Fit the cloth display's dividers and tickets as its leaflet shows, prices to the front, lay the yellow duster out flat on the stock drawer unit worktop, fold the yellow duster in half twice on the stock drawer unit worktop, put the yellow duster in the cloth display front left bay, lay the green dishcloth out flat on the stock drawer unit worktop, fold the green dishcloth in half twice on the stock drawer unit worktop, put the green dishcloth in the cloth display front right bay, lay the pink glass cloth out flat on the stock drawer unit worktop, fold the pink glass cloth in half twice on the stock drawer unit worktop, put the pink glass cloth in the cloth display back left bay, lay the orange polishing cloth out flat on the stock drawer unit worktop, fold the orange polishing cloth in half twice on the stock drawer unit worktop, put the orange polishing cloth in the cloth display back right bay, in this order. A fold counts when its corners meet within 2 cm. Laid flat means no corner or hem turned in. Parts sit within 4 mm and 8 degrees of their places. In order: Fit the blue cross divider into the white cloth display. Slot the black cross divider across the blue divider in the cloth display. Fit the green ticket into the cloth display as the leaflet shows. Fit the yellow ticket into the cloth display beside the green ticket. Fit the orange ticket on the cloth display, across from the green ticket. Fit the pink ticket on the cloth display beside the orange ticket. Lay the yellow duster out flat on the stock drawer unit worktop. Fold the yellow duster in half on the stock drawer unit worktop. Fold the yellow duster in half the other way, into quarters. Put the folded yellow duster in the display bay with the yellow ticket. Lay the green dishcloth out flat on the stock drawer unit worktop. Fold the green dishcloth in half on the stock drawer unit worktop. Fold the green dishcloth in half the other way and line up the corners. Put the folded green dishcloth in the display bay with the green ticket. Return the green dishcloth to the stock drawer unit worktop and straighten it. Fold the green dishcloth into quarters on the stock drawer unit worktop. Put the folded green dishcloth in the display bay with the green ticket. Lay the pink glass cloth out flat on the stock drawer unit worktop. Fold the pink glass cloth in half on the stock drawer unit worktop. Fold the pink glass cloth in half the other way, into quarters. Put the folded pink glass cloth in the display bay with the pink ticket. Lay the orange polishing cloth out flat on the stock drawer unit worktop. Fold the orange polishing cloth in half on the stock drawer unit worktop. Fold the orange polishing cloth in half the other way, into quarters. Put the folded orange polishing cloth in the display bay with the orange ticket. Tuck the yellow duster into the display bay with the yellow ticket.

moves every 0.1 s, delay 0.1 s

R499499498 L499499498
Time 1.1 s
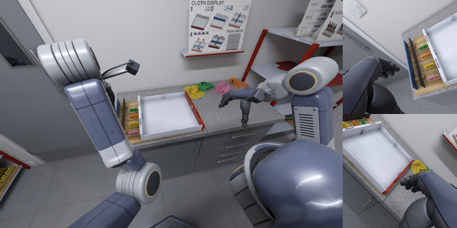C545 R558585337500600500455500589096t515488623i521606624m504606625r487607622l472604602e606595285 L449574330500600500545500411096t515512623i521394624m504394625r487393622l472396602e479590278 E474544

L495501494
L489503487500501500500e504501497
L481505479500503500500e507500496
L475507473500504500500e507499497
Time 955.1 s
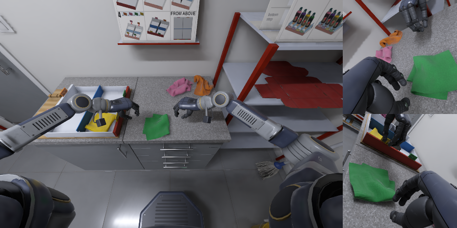C552 R508633351476597508408475531017t515531625i523563626m507563625r490540566l479539560e602593290 L449628346519597514420524444021t515471624i524434625m506435625r490460566l478461560e377572261 E500552

R465503503499491495500t500498500i500503500m500503500 L486492490500498499500t500499500i500502500m500501500r501500500l501500500
R465505502500492494500t500498500 L489495490t500494499i500504499m500503499r500500499l500500499e497498487
R464506502500492494500i500502500m500502500 L490496490500499500500t500503501i500499500m500499500r500500501l500500501
R464505503499491495500t500498500i500502500m500502500 L490496490500498500500t500496499i500502499m500503499r500500499l500500499
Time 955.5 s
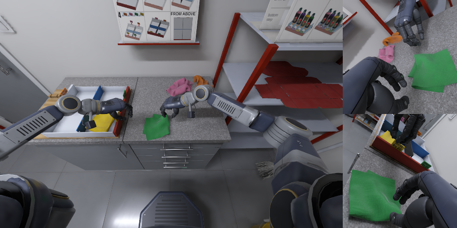C552 R492636353484599504403484519023t515528625i523566626m507566625r490540566l479539560e588589303 L443626342520597515422525442013t515466623i524438625m506437624r490460565l479461559e375572254 E500552

R464505503499491495500e461490524 L490496490t500501501i500501501m500501501r500500501l500500501
R464505502500492494500t500498500i500502500m500502500 L489496490501499500500t500499500i500500501m500500501
R464505502500492494500 L490495490501499500500t501493498i499503499m500502499r500500499l500500499
R465506502500491495500 L491495491500498499500t500501500i500501500m501500500r500500501l500500501
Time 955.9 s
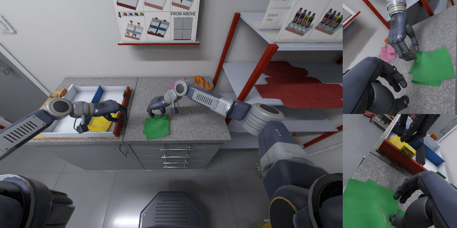C552 R478638354492600501401492507026t515527625i523568626m507568626r490540566l479539560e575586310 L439625339520597516423525441013t515466624i524438625m506438625r490460566l479461559e375572249 E500552

R469512501500492496500 L492496492t500497499i500503499m500502499r500500499l500500499
R475518500500495496500 L494498493t499503502i501500501m500501501r500500501l500500501
R483518499500497497500 L497499495t500501500m499500500
R490513499501498499500 L499499497t500494498i499503499m500503499r500500499l500500499
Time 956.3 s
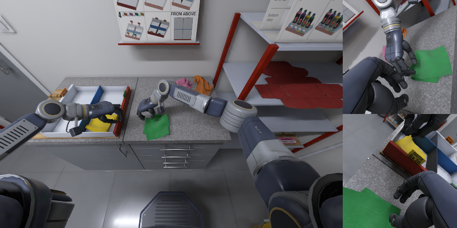C552 R465645354499600499400499497027t515526625i523568626m507568626r490540566l479539560e554585314 L435623336520597516424526440010t515465624i524440625m506440625r490460566l478461559e375572243 E500552

R496507499501499500500 L500499498t500499500i500501500m500500501r500500501l501500500
Lt500494499i499504499m500503499r500500499l501500499
Lt501489497i499506498m500505498r500500497l500500497
Lt500502501i500499500m500501500r500500501l500500501
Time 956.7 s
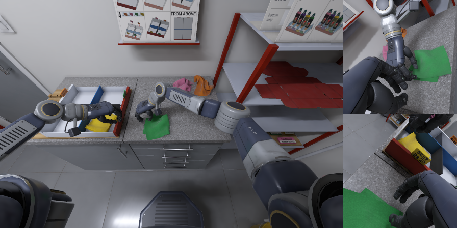C552 R463647354499600500400499496027t515526625i523568626m507568626r490540566l479539560e552586313 L435623335520597516424526440000t516458622i523445624m506443624r490460564l479461558e375572242 E500552

Rt500498500i500501500m500501500 Lt499507503i501498502m500499502r500500502
R500501499 Lt500502501i500500501m500499501r500500501l500500502
R500504500t501497500i500502500m500502500 Lt500504501i500500501m500499501r500500501
R500507501i500502500m500502500e492499501
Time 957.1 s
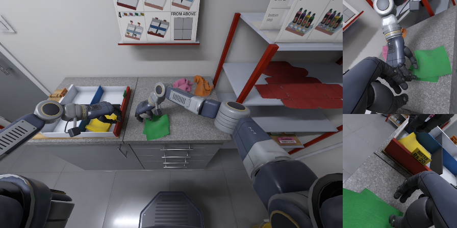C552 R463648355499600500400499496030t515524625i523569626m507569626r490540566l479539560e551587313 L435623335520597516424526440003t515461624i523443625m506443625r490460566l479461559e375572242 E500552

R500509502500500499500e491499500 Lt500503501i501499500
R500510501
R501510499
R502508499
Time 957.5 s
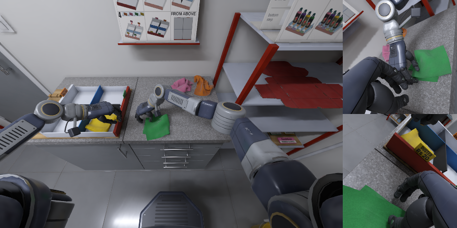C552 R463653355500600500400500496033t515523625i523571626m507571626r490540566l479539560e548587313 L435623335520597516424526440007t515464625i524443625m506442625r490460567l479461559e375572242 E500552

R501505499
R501502499
hold
hold
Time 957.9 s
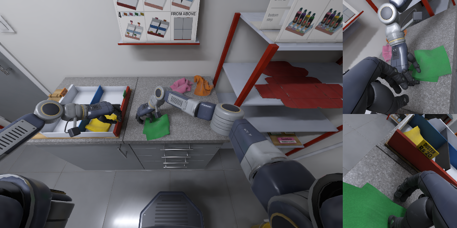C552 R463654356500600500400500496033t515523625i523571626m507571626r490540566l479539560e548588312 L435623335520597516424526440007t515464625i524442625m506442625r490460567l479461559e375572242 E500552

hold
R501501499
R501502499
R501502499
R501503499t499503499i500498499m500499499
Rm500498500
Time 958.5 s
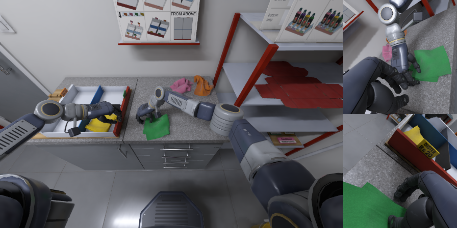C552 R463655356500600500400500496033t516523625i523571626m507571626r490540566l479539560e547588313 L435623336520597516424526440007t515464625i524442625m506442625r490460567l479461559e375572243 E500552

Rt499506500i500495500m500495500
Rt500504500i500499500m500499500
Rt500509498i500497499m499497498r500500498l500500498
Rt500502500i500499500m500499500r499500500l501500500 L501499499
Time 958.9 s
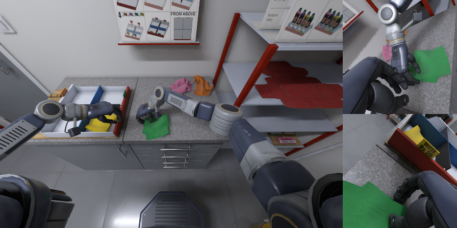C552 R463655356501600500400501496026t515526624i523567625m507568625r490540566l479539560e547588313 L435623336520597516424526440007t515464625i524442625m506442625r490460567l479461559e375572243 E500552

Rt500507499i500496500m500496500r500500499l500500499
Rt501511497i499494499m500494499r500500497l500500498
Rt501515495i499492498m499492497
R501502498t501512496i499493498m500493497r500500497l501501497
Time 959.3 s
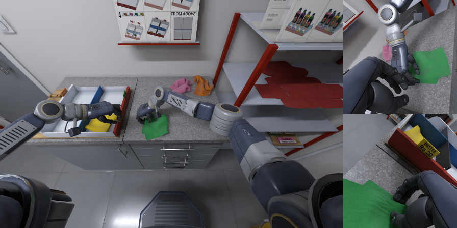C552 R463655356501600500400501496012t515535622i523562624m506562624r490540563l479539557e547588312 L435623336520597516424526440007t515464625i524442625m506442625r490460567l479461559e375572243 E500552

Rt501507498m500496499r500500497
R501501499m500498500l501501498
Rt501504499m500498500r500500497l500500498
R501502498t500503500i500497500l500500498
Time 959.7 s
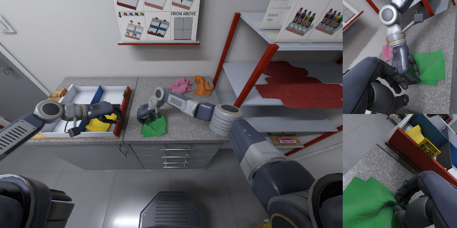C552 R463656356500600500400500496000t516542620i522558623m506558623r490540561l479540555e547589312 L435623335520597516424526440007t515464625i524442625m506442625r490460567l479461559e375572242 E500552

Rt500500501i500499500m500499500r500501497l500500498
Rt500497502i501500501m500500501l500501498
R502503499t500499501i500499500m500499501
Rt501504499i500496499m500496499r499502499l500501499
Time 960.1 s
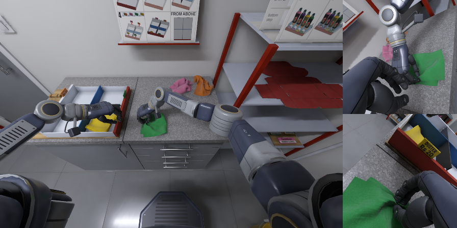C552 R462656356500600500400500496000t516542621i523557624m506557624r490541557l479541552e547589312 L435623336520597516424526440007t515464625i524442625m506442625r490460567l479461559e375572243 E500552

Rt501507498i499495499m500495498
Rm500495498
R502503498t501507498i499495499r500501499
Rt501508497i499494498
R502503499m499495498
hold
hold
Rt501509497
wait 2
R503497499500500501500i499494498m500495498
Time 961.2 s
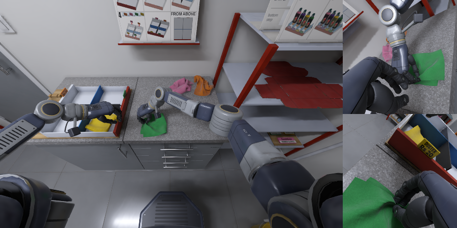C552 R462655356500600500400500496000t516542622i523557624m506556624r490543556l478541551e547589312 L435623336520597516424526440007t515464625i524442625m506442625r490460567l479461559e375572243 E500552

R505491500500500502500
R507483501500500503500i499493498m500495498
R509477502500499504500
R511476502500498504500m500495498
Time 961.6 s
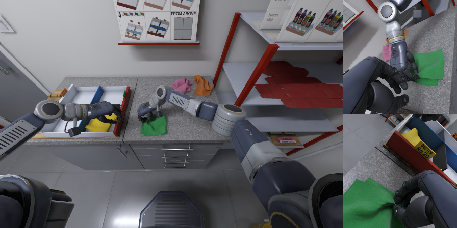C552 R464650356497600500400497496000t516542622i523556625m506555624r490543556l478541551e552588313 L435623335520597516424526440007t515464625i524442625m506442625r490460567l479461559e375572242 E500552

R513477502500498504500t501510496
R515479502500498504500
R516480502500498503500e515494502
R517481501500498502500e513492502 Le499497502
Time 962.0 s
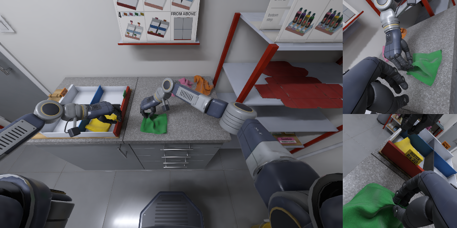C552 R469642358491600500401491493000t516542622i523556625m506554624r490543556l478541551e558587313 L435623335520597516424526440007t515464625i524442625m506442625r490460567l479461559e375572242 E500552

R519483501500497501500e512493501
R520484501
R521485502500498500500
R521486501500497499500i499493498
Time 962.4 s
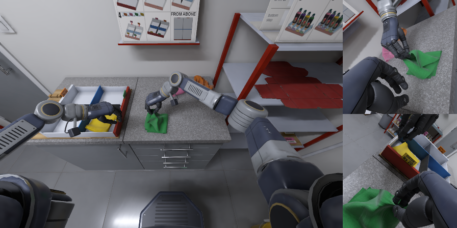C552 R476635359490599500401490489000t516542622i523556625m506554624r490543556l478541551e564584313 L435624335520597516424526440007t515464625i524442625m506442625r490460567l479461559e375572242 E500552

R522488500499497498500
R522490500500498497500
R523493501501498496500i499493497m500495498
R524494501501497495500
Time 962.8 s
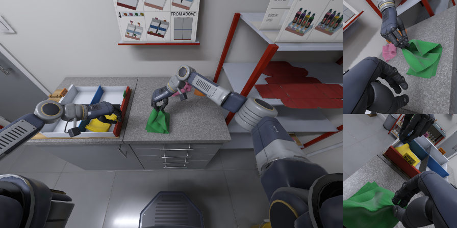C552 R487629360493600500401493486000t516542622i523556625m506554624r490543556l478541551e571582313 L435623335520597516424526440007t515464625i524442625m506442625r490460567l479461559e375572242 E500552

R524494501500497495500e508489501
R519495500500498496500
R513496500500499497500
R507499499
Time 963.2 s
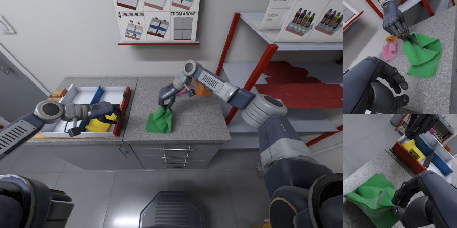C552 R496627361499600500402499482000t516542622i524555625m507554624r490543556l478541551e574578313 L435623335520597516424526440007t515464625i524442625m506442625r490460567l479461559e375572242 E500552

hold
hold
hold
hold
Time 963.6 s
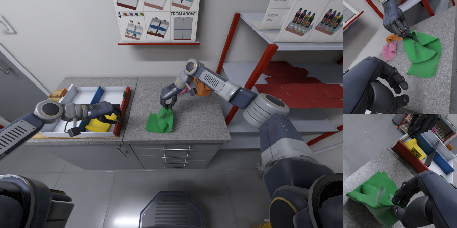C552 R497627361500600500402500482000t516542622i524555625m507554624r490543556l478541551e574578313 L435623335520597516424526440007t515464625i524442625m506442625r490460567l479461559e375572242 E500552

hold
hold
R501499499
hold
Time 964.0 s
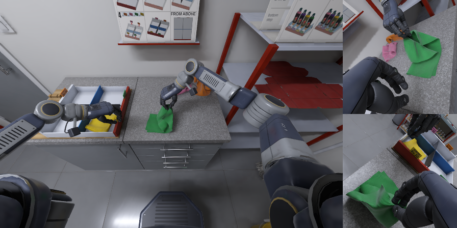C552 R497627361500600500402500482000t516542622i524555625m507554624r490543556l478541551e574578313 L435623335520597516424526440007t515464625i524442625m506442625r490460567l479461559e375572242 E500552

hold
hold
hold
hold
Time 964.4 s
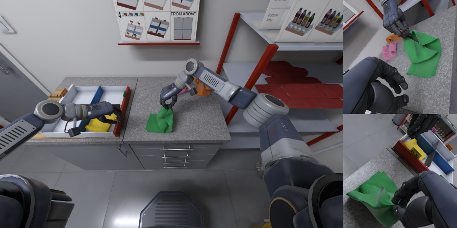C552 R497627361500600500402500482000t516542622i524555625m507554624r490543556l478541551e574578313 L435623335520597516424526440007t515464625i524442625m506442625r490460567l479461559e375572242 E500552

hold
hold
hold
hold
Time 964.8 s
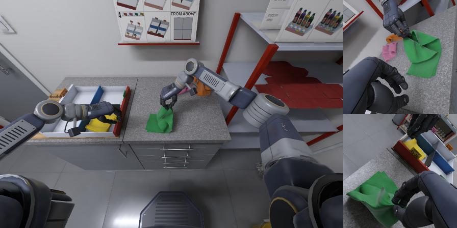C552 R497627361500600500402500482000t516542622i524555625m507554624r490543556l478541551e574578313 L435623335520597516424526440007t515464625i524442625m506442625r490460567l479461559e375572242 E500552

hold
hold
hold
hold
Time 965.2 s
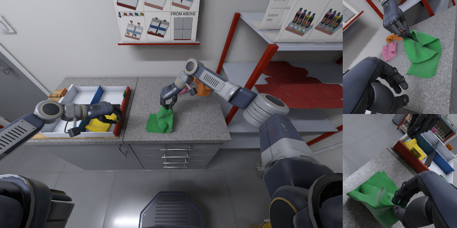C552 R497627361500600500402500482000t516542622i524555625m507554624r490543556l478541551e574578313 L435623335520597516424526440007t515464625i524442625m506442625r490460567l479461559e375572242 E500552

hold
R507501499501499499500 L506500499
R514503500 L511501500501500500500
R521505500500498498500 L517501500501500499500
R526506501500497497500 L521501500501500499500
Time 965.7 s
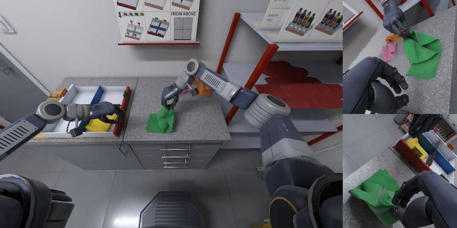C552 R501628361502600501402502481000t516542622i524555625m507554624r490543556l478541551e577579312 L438624336521596516424526440007t515464625i524442625m506442625r490460567l479461559e375572244 E500552

R527507501501496497500 L521501501501500499500e500499512
R527508501501497497500e509498497 L521501501501500498500e500498513
R525510500501497496500 L520502501
R525511501501497497500 L519504500502500499500
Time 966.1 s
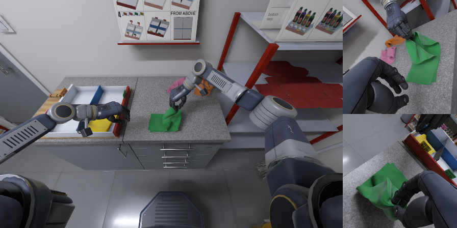C552 R512632362506600502403507476000t516542622i524555625m507554624r490543556l478541551e581578311 L447624337523596517425529440007t515464625i524442625m506442625r490460567l479461559e375571249 E500552

R524514500500498497500 L518505500502500498500
R523514500501498497500 L518505500502500498500
R522515500501498497500 L518505500
R523515501501498497500 L517504500501500498500e502500514
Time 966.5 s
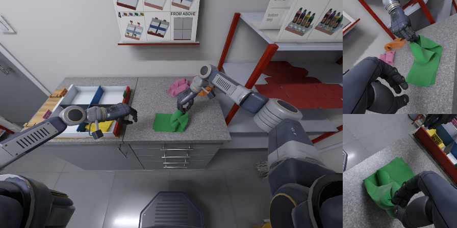C552 R521637363510599503404511473000t516542622i524555625m507554624r490543556l478541551e583580309 L454627337525595520426532441007t515464625i524442625m506442625r490460567l479461559e375573252 E500552

R522516501e504503497 L518505500502500498500e502501513
R521518500500499499500e503503497 L518506500502500498500e503502513
R520520500 L518507499e504502514
R518521499 L516507499501500499500e504503513
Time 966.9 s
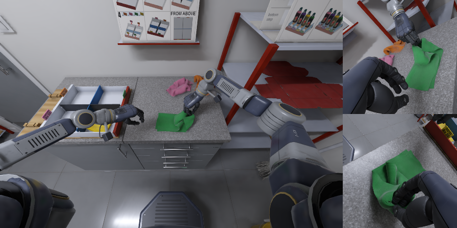C552 R532646364513599504405514470000t516542622i524555625m507554624r490543556l478541551e586583307 L462630338528594522426535442007t515464625i524442625m506442625r490460567l479461559e377573259 E500552

R513516499 L513505499502500498500e503502510
R509510500 L509504499e502502508
R505504499 L504502499e501501505
Le501501502
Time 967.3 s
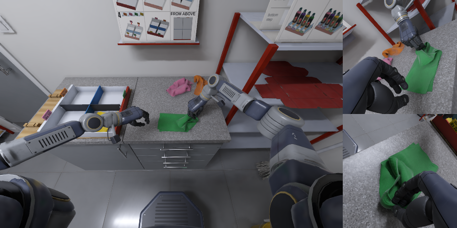C552 R537652364513599504405514470000t516542622i524555625m507554624r490543556l478541551e586585306 L467632338529593523427537443007t515464625i524442625m506442625r490460567l479461559e377573262 E500552

R500499499
hold
hold
R503499499500502500500 L501499499
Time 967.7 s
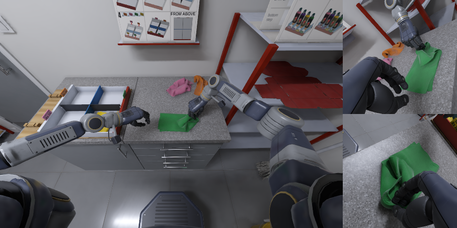C552 R537652364513599504405514470000t516542622i524555625m507554624r490543556l478541551e586585306 L467632338529593523427537443007t515464625i524442625m506442625r490460567l479461559e377573262 E500552

R507498499500504501500
R512498499500506502500
R514498498500508502500
R515499498500509502500
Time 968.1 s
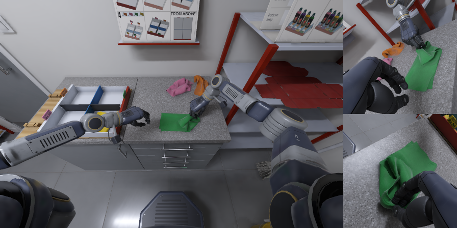C552 R540652364512599503403512477000t516542622i524555625m507554624r490543556l478541551e590586303 L467632338529593523427537443007t515464625i524442625m506442625r490460567l479461559e377573262 E500552

R515500499500510502500
R514502500500511503500
R513503500500512504500
R510503500500511503500
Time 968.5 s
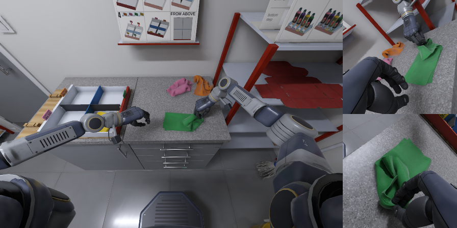C552 R546653364508600501401508493000t516542622i524555625m507554624r490543556l478541551e596589298 L467632338529593523427537443007t515464625i524442625m506442625r490460567l479461559e377573262 E500552

R507502499500508502500
hold
R501500499
hold
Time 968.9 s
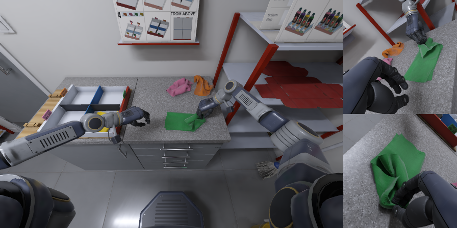C552 R549653365505600500400505503000t516542622i524555625m507554624r490543556l478541551e597590296 L467632338529593523427537443007t515464625i524442625m506442625r490460567l479461559e377573262 E500552

hold
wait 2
R502499499
R503500499t500505499i499497499m499499499r500499502l500500501
R503500499t500494501i500505500m500506500r500498506l501498506
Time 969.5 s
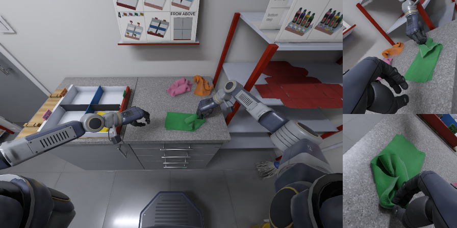C552 R549653365506600500400506502000t516542622i524555625m507554624r490543556l478541551e597590296 L467632338529593523427537443007t515464625i524442625m506442625r490460567l479461559e377573262 E500552

R502498499t499490502i500506500m500507501r500499506l501498507
R503493498500499501500t499485503i500509501m500510502r500499504
R503487498500498501500t500491501i500505501m500506501r500500502l500500503e503492502
R501482497500495502500t500494500i500504500m500505500r500500502l500500502e502490504
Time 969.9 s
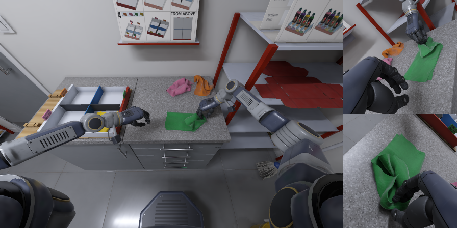C552 R550652364505600500400505502013t515533624i524561625m506561625r490541562l479539558e598590295 L467632338529593523427537443007t515464625i524442625m506442625r490460567l479461559e377573262 E500552

R497479495500492502500i500503500r500500502e500491506
R492478494500490502500t500498500m500502500r500500502e498492507
R487480491499488503500t500498500i500503500m500502500e495493508
R483487490499488502500r500499501e493495508
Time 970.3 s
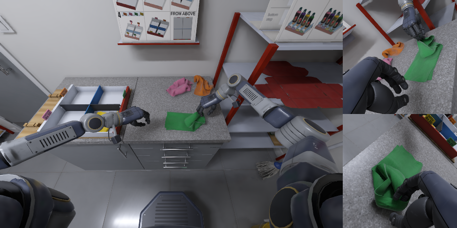C552 R548643363502600501401502489024t515527624i524566625m506566625r490541565l479539560e598585298 L467632338529593523427537443007t515464625i524442625m506442625r490460567l479461559e377573262 E500552

R479495489500488501500t500498500m500502500r500499501e491498508
R478500488500489500500
R477502487500490500500t500498500i500501500
R477503487500489500500
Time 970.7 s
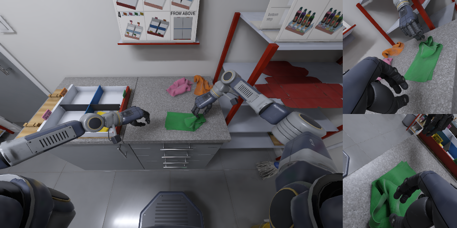C552 R539641358500600500404501471028t515526624i524568625m506569625r490540566l479539560e595585300 L467632338529593523427537443007t515464625i524442625m506442625r490460567l479461559e377573262 E500552

R478503488500489500500m500501500
R482502491500492500500
R488501493500495501500
R495500496
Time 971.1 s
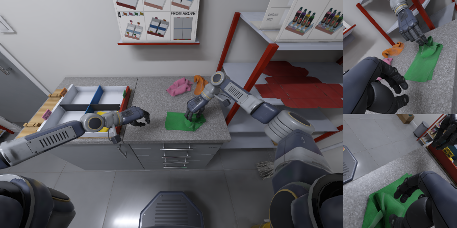C552 R531642354501600500409501459030t515525624i524569625m506569625r490540566l479539560e591586302 L467632338529593523427537443007t515464625i524442625m506442625r490460567l479461559e377573262 E500552

R499500498500499500500
hold
hold
R502499499500505500500
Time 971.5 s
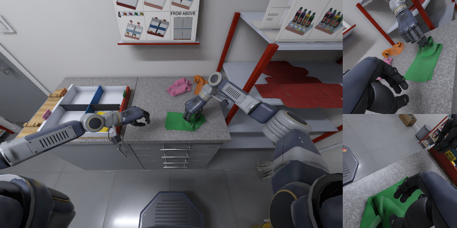C552 R529642353500600500410500457030t515524624i524569625m506570625r490540566l479539560e590586303 L467632338529593523427537443007t515464625i524442625m506442625r490460567l479461559e377573262 E500552

R503499499500509500500e508500494
R504499498500513500500e512501491
R505499498500517500500e514504487
R505500498500518501500t501504500i500498500m500498500r500500499l500500499e514506485
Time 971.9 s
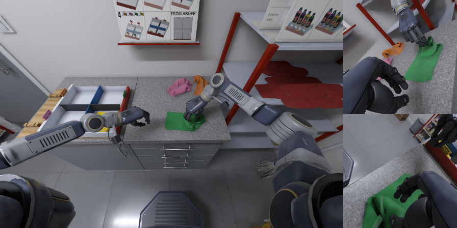C552 R530642353501600500404501471030t515524624i524569625m506570625r490540566l479539560e596587299 L467632338529593523427537443007t515464625i524442625m506442625r490460567l479461559e377573262 E500552

R506500498500518501500t500499500i500501500m500501500r500501500l500499500
R506499498500518500500t500504500i500498500m500498500l500500499
R505499498500518500500t500499500i500501500m500500501r500500501l500500501
R505500498500518500500m500499500
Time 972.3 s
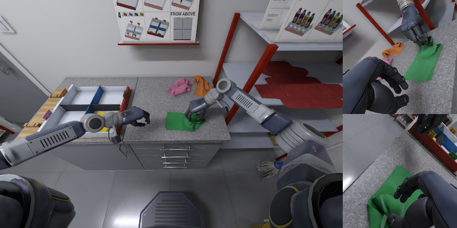C552 R532643353500600500400500495028t515526624i524569625m506569625r490541566l479539559e600590293 L467632338529593523427537443007t515464625i524442625m506442625r490460567l479461559e377573262 E500552

R505500498501518500500i500501500e512501487
R505499499501518500500
R505499499500518500500
R505499498500518500500
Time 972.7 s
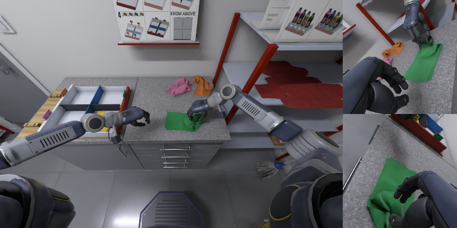C552 R534643353500600500403500523028t515525624i524569625m506568625r490540566l479539560e606591287 L467632338529593523427537443007t515464625i524442625m506442625r490460567l479461559e377573262 E500552

R505500498500517500500
R505501498500517500500
R505502498500518500500e507499491
R504502498500518500500t500504500i500498500m500498500r500500499l500500499
